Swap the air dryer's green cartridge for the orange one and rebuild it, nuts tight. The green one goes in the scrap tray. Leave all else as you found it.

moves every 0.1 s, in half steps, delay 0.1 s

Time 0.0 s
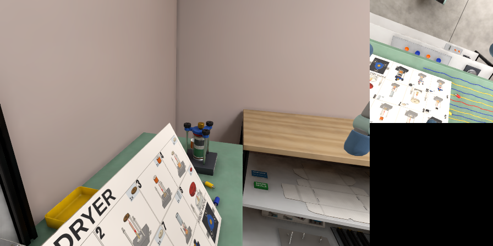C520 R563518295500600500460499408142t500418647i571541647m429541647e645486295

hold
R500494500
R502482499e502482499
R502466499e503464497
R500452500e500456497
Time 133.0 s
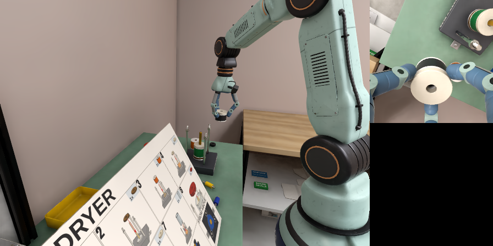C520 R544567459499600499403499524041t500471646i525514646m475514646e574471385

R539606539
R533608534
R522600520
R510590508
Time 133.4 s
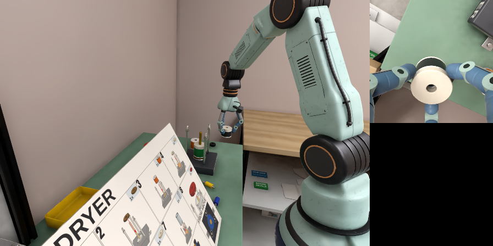C520 R550587466499600499403500524041t500471646i525514646m476514646e571475395

R503572501
R500554500
R502536499
R502524499
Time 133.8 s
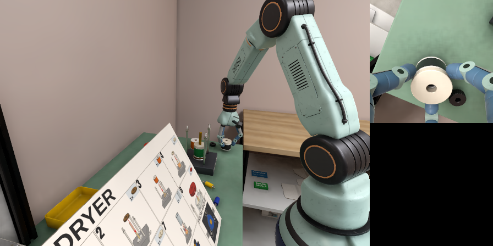C520 R551602467500600500403500524041t500471646i525514646m476514646e568481405

R499510498
Ri489495496m510495496
hold
hold
Rt500504499i495497498m505497498
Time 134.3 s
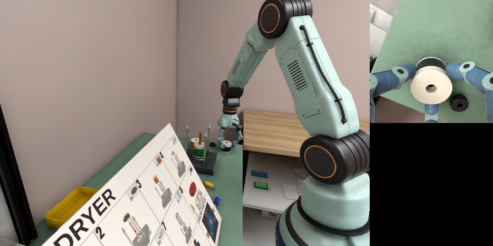C520 R551603466500600500403500524041t500471646i525514646m476514646e568481405

Rt500499500i500499500m500500501
Rt500498500i502501500m498501500
Rt500496500i503502500m497502500
Rt500493500i507504500m493504500
Rt500493500i506504500
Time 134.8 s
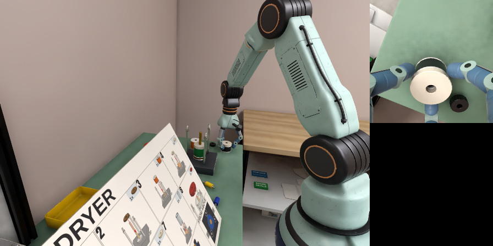C520 R551604466500600500403500524048t500467646i527515646m473516646e567481406

R500500500t500496500
hold
hold
hold
R500486500
